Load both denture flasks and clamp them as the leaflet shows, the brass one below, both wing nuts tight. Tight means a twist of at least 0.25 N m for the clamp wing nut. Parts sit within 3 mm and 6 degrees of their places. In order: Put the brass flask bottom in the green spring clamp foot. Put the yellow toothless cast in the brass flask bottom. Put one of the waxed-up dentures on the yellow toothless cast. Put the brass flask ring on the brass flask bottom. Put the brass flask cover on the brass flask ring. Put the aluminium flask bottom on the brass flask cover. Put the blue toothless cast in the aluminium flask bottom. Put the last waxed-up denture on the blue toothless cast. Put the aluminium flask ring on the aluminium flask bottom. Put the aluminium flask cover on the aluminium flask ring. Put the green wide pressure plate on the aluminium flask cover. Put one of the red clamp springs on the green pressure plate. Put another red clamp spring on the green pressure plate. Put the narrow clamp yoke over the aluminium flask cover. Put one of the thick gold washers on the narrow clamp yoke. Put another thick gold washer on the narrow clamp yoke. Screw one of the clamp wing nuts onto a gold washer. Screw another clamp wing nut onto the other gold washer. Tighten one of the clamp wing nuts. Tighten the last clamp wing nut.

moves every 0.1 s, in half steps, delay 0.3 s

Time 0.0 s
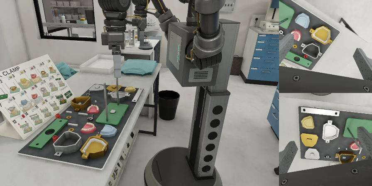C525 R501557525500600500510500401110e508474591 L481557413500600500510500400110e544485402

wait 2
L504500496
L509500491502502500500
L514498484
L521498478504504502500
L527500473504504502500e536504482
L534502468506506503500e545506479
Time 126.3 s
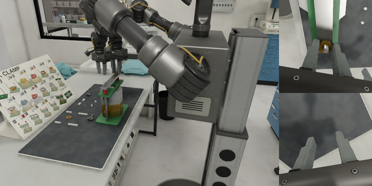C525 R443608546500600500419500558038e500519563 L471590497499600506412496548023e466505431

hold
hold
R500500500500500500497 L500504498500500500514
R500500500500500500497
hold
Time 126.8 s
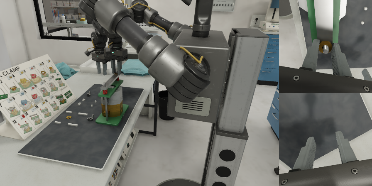C525 R443608546500600500419500558038e500520563 L471590497499600506412496548023e466505431

hold
R498500498500498500500 L500496500
R485508488500492500500 L498472500
R469520476500484500500 L491450495
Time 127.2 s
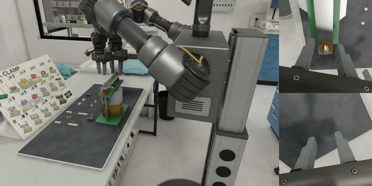C525 R443609546500600500419500558035e500520563 L471591497500600506412497548037e466506431

R450534462500472500500 L456456479
R437544452500464500500 L420480462498500500500
R430550447500462500500e442558427 L397520452496500500500
R431552450500464500500 L395548451
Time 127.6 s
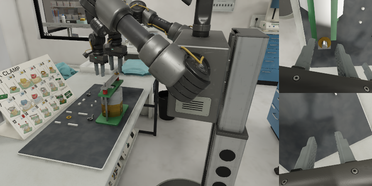C525 R438612542500600500413500549035e494522557 L468584496499600506412496548037e467502429

R448548462500472502500 L397562454496500500500e464536478
R465538476500480502500e473544457 L399564454e466538482
R483522488e486532480 L403562454496500502500e469540486
R495512495 L401564454e469546488
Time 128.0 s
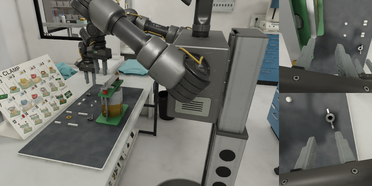C525 R424622533501600500404501527035e484533542 L447591486500600504412498548037e460507423

L401566454498500500500e470550495
L403570454498500500500
L408578457498500502500
R502500500 L422586465e471578505
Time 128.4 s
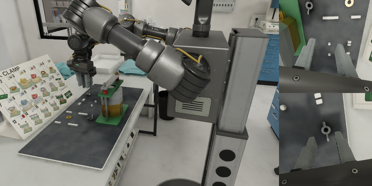C525 R422625531500600500403500523035e482538540 L427604477501600502412500548037e454516421

L448582478498500502500
L477568489
L494542497
L500520502
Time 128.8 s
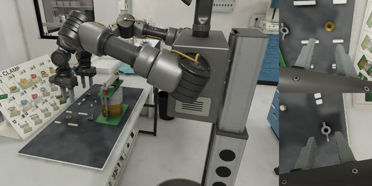C525 R422625531500600500403500523035e482537540 L412620470501600500412500548037e449530422

hold
R500500500
hold
hold
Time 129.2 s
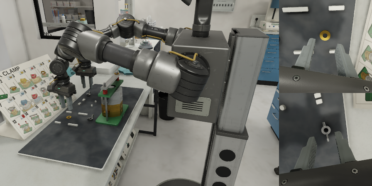C525 R422625531500600500403500523035e482537540 L411626469500600500412500548037e448534423

hold
hold
hold
L502498500
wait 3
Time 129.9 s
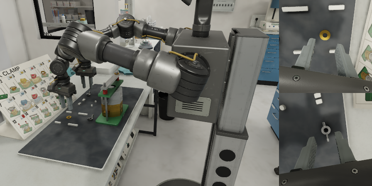C525 R422625531500600500403500523035e482537540 L411626469500600500412500548037e448534422

L502526498500500500503
L502550498
L500562498e488556499
L500554500e492548501
L500538498
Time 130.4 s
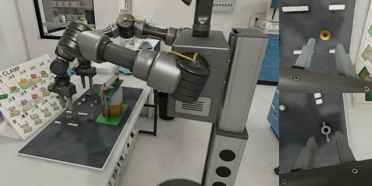C525 R422625531500600500403500523035e482537540 L411628469500600500412500548038e447537422

L500520500
L500506500
hold
hold
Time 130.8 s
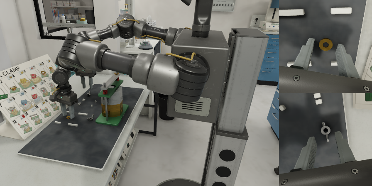C525 R422626531500600500403500523035e482537540 L411638469500600500412500548040e446544423

hold
L500500500500500500460
hold
hold
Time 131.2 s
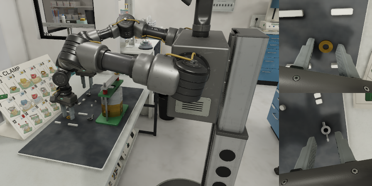C525 R422625531500600500403500523035e482537540 L411639469500600500412500548040e446544423

hold
hold
hold
L504486500
L510462499
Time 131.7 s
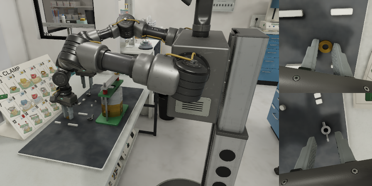C525 R422625531500600500403500523035e482537540 L411639469500600500412500548025e446544423

L523430495
L535406490
L546392489
L552388488
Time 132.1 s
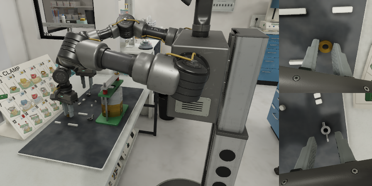C525 R422626531500600500403500523035e482537540 L413632469500600500412500548025e446539420

L554386486
L552386486e524416467
L554388486e534408472
L560390487e541406473
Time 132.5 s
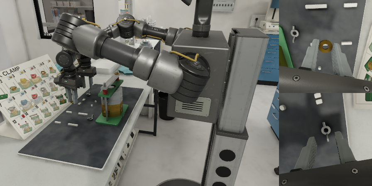C525 R422625531500600500403500523035e482537540 L423610467499600500412499548025e448523412

L570400484e540418466
L583414480e543424461
L598440475e539436458
L612468473e527454457
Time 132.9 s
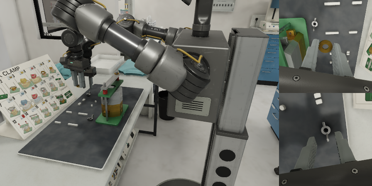C525 R422625531500600500403500523035e482537540 L434589464499600500412499548025e455505405

L608492474e512478465
L583508480e501494476
L552516486
L523514495
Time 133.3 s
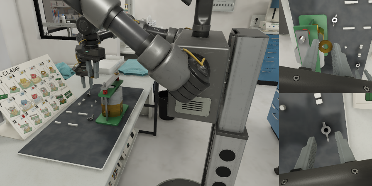C525 R422625531500600500403500523035e482538540 L452581459499600500412499548025e460497399

L508510499
hold
hold
hold
